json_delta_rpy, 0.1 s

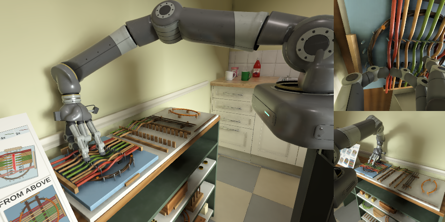R 755 16 62, -11 21 -97, -91 37 18, 0, tips 0 -13 158, 30 95 176, 0 11 160, -30 98 175. Base. Camera 309 518 390, 20 -93 -31, -98 -20 -4

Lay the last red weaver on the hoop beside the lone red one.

{"arm": {"position": {"x": -0.9, "y": -1.7, "z": -0.6}}}
